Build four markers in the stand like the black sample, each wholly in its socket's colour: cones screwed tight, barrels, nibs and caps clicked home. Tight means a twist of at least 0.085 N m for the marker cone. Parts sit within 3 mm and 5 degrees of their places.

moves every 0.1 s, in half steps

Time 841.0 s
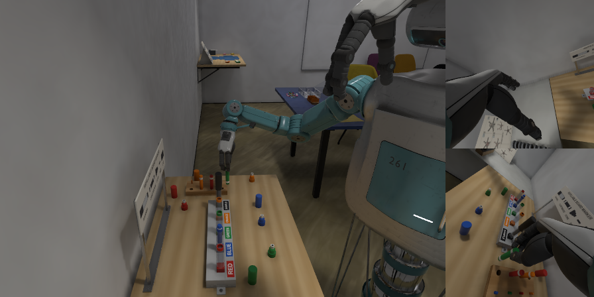C526 R505631483499600500466500406006t515535625i524557626m507555626e577603509 L547521344500600500585500552096t515512623i521394624m504394625e611517317

R515454412i499495499
R508458408t501508498m500496498
R504460407
R500464406
R496466405
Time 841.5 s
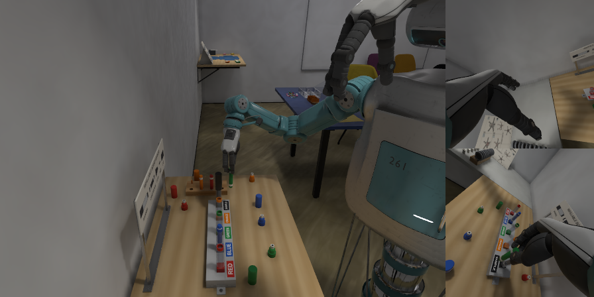C526 R507620459500600501466500406006t515535625i524557626m506555626e571603506 L547521344500600500585500552096t515512623i521394624m504394625e611517317

R492470403e448492471
R489472402e445494462
R482478402
R477484407
R469498419
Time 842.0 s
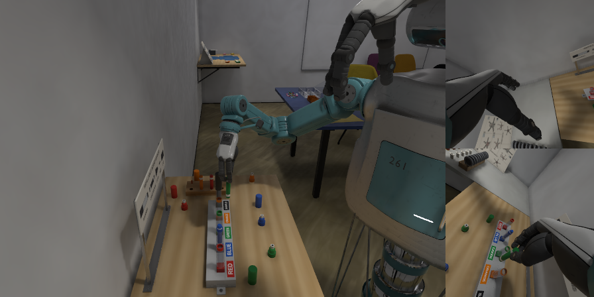C526 R504613433500600501466501406006t515535625i524557626m506555626e556600496 L547521344500600500585500552096t515512623i521394624m504394625e611517317

R463510436
R470518463
R479520487
R490514497
hold
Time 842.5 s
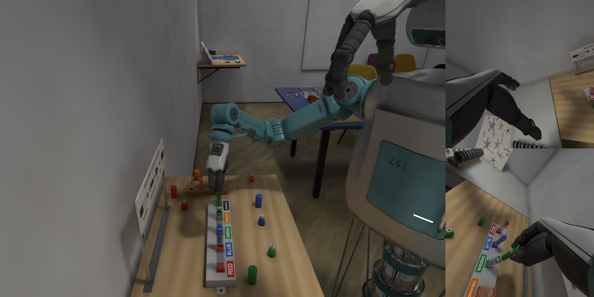C526 R497617424500600500466500406006t515535625i524557626m506555626e551601489 L547521344500600500585500552096t515512623i521394624m504394625e611517317

hold
hold
hold
R499504504497500497500
R498508506493500496500
R499510504493500496500
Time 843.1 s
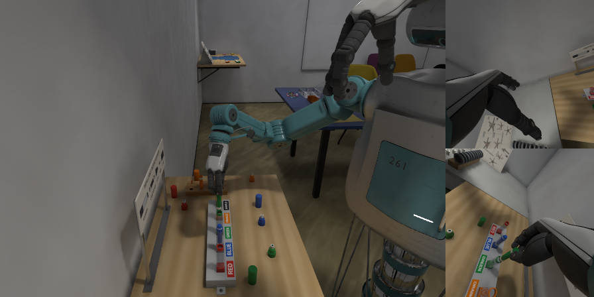C526 R497618425502600498466498406006t515535625i524557626m506555626e551601489 L547522344500600500585500552096t515512623i521394624m504394625e611517317

R499510502
R500510500
R500510500
R500508500
hold
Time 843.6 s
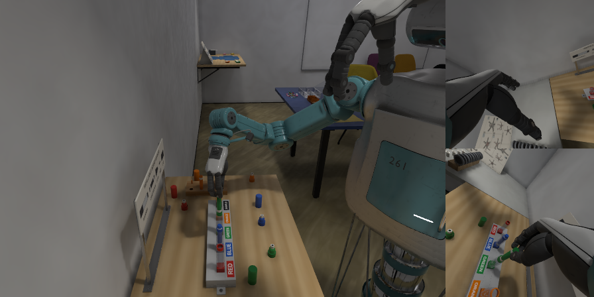C526 R497620425503600496466497406006t515535625i524557626m506555626e552602489 L547522344500600500585500552096t515512623i521394624m504394625e611517317

hold
hold
hold
R500512500
R500526500
R500540500
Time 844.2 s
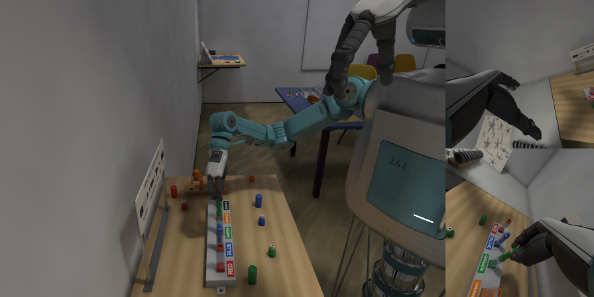C526 R497624425503600496466497406006t515535625i524557626m506555626e553603489 L547521344500600500585500552096t515512623i521394624m504394625e611517317

R500548500
R500548500
R502544501i498494498m500497499
R500534500
R500524500
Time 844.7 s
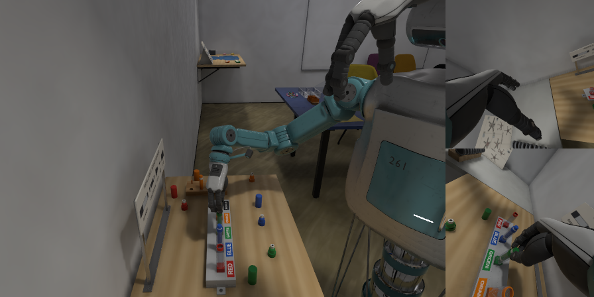C526 R497634425503600496466497406006t515535625i524557626m506555626e557607489 L547521344500600500585500552096t515512623i521394624m504394625e611517317

hold
hold
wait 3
R500504500t501504499i500497499m500499500
R500506500t500499500i500499500m500499500
Ri500501500m500501500
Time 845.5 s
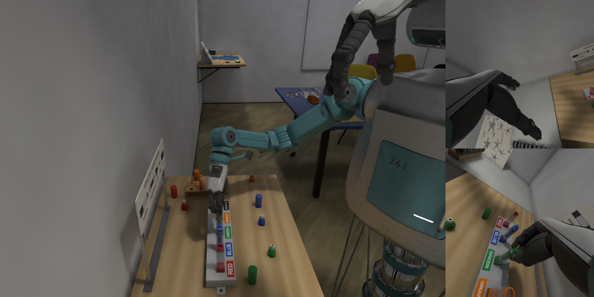C526 R497635425502600496466497406006t516534625i524557626m506554625e557607489 L548521344500600500585500552096t515512623i521394624m504394625e611517317

R499500502t500499500i499502500m500503500
R499486502t500499500i499503500
R493470502t500498500i500503500m500504501
R475462507t500493499i500509499m500510500
R458466520502500501500i500509499m500511500
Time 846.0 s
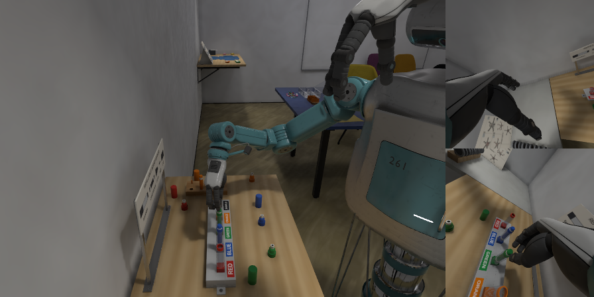C526 R495630425502600496466497406015t515531625i524561626m506559626e555605489 L548521344500600500585500552096t515512623i521394624m504394625e611517317

R450474547i500507499e475476499
R452482573t500498500m500504500
R461490591502500501500
R469496599
R477504602i500499500
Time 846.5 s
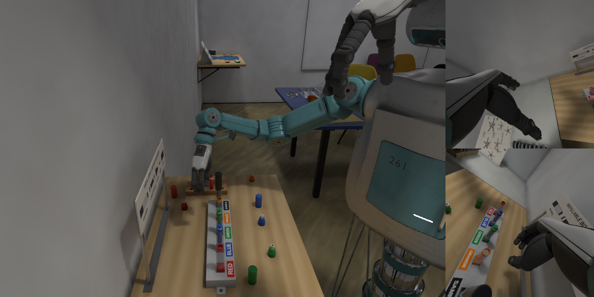C526 R483626445502600497466498406027t515526624i524568625m506568625e551598493 L547521344500600500585500552096t515512623i521394624m504394625e611517317

R481508603501500503500
R484512604503500503500
R487516603
R489520601
R490524600502500501500
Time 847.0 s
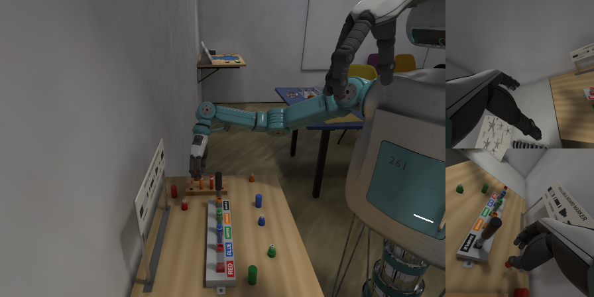C526 R479630472501600498466498406027t515526624i524567625m506568625e553593501 L547521344500600500585500552096t515512623i521394624m504394625e611517317

R493530596504500501500
R494534586
R496536561
R497534537
R499522516
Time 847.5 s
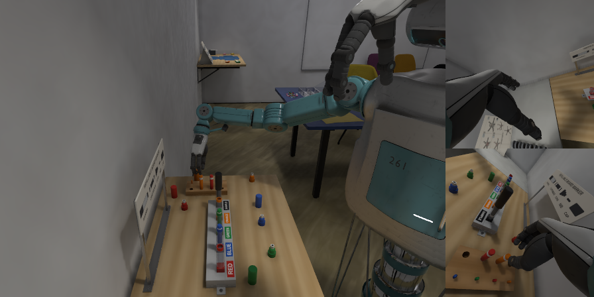C526 R478638491500600499467499406027t515526624i524567625m506568625e551589502 L547522344500600500585500552096t515512623i521394624m504394625e611517317

hold
R500500500502502501500
hold
hold
R501514498t500503500i500498500m500497500
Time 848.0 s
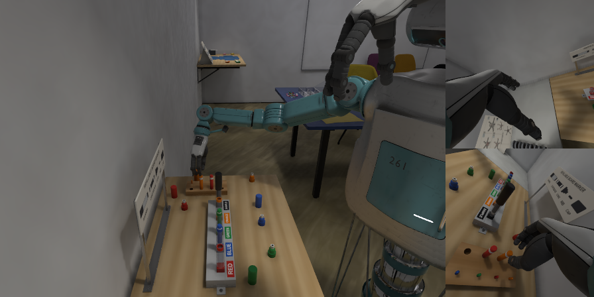C526 R478639492500600500466500406027t515526624i524567625m506568625e551589502 L547521344500600500585500552096t515512623i521394624m504394625e611517317

R501528498t500505500i500496500m500495500
R501532498t500505500i500496500m500495500
R500526500t500505500i500496500m500494500
R500514500t500504500i500496500m500494500
Rt500504500i500496500m500494500
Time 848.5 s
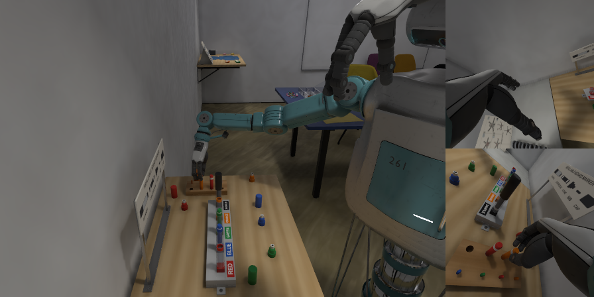C526 R478646492500600500466500406014t516532625i524562625m506560626e551591500 L547522344500600500585500552096t515512623i521394624m504394625e611517317

Rt500505500i500496500m500494500
Rt499505500i500495500m500494500
Rt499500500i500495500m500499499
Rt500502499i500499500m500498499
R500500500t500507498i500499499m500497498
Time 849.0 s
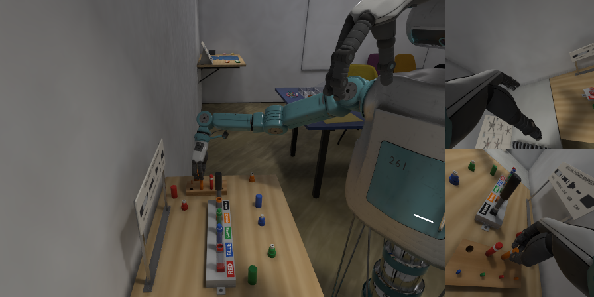C526 R478646492500600500466500406009t515533625i524557626m506556626e551591500 L547521344500600500585500552096t515512623i521394624m504394625e611517317

R500494500t501509497
R500486500t501507498
R500474500i499498499
R497464497t500505499
R484460485i499497499m499496499
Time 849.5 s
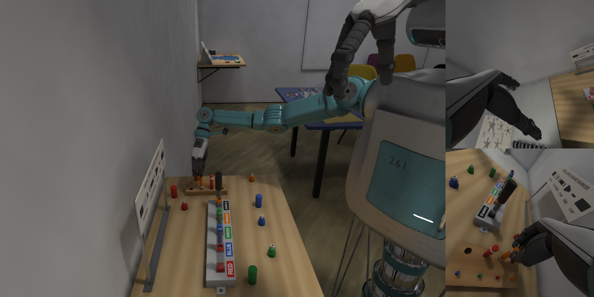C526 R478641491500600500466500406007t516535624i524558625m507556626e551590501 L547521344500600500585500552096t515512623i521394624m504394625e611517317

R473458464
R480452442
R498444424
R520442414t500506498
R534444412
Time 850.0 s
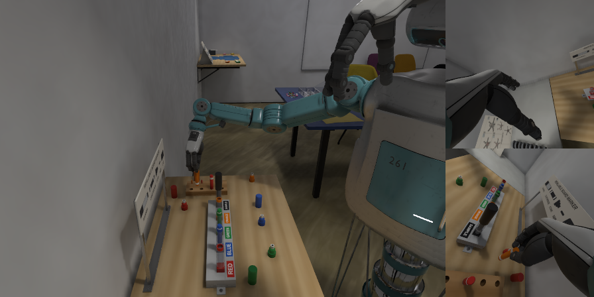C526 R476627476500600501466501406006t516535625i524558625m506555626e550590500 L547522344500600500585500552096t515512623i521394624m504394625e611517317

R544452413t500507498
R550456413
R554460414t500507498i499496499m500497498
R556464415498498499500
R555476423
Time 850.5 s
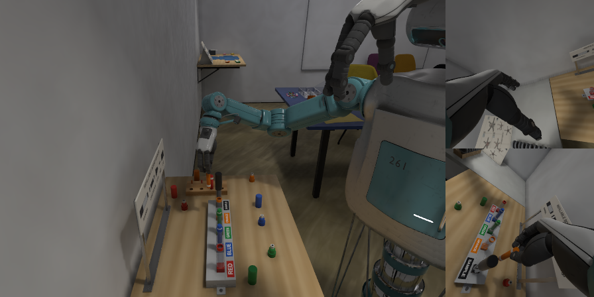C526 R489616453500600501466501406006t516536624i524558625m506555625e555594501 L547521344500600500585500552096t515512623i521394624m504394625e611517317

R550490434
R532506458
R515516479
R504514493t499506498
Rt499505499i500497499m500498499
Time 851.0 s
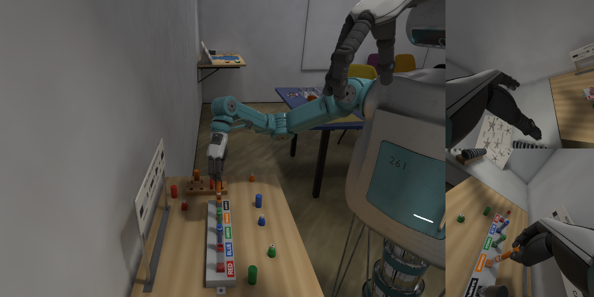C526 R496616443500600500466500406006t516536624i524558625m506555625e557598500 L547522344500600500585500552096t515512623i521394624m504394625e611517317

R500502500
hold
R500500500
hold
hold
R501504498501500498500
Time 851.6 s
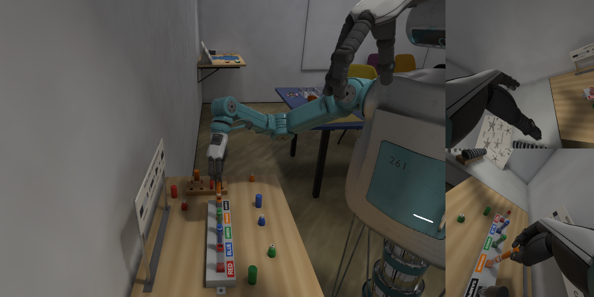C526 R496617442500600500466500406006t515535625i524558625m506555625e557598500 L547522344500600500585500552096t515512623i521394624m504394625e611517317

R501508498503500499500
R501510498
R500510500
R500512500
R500512500
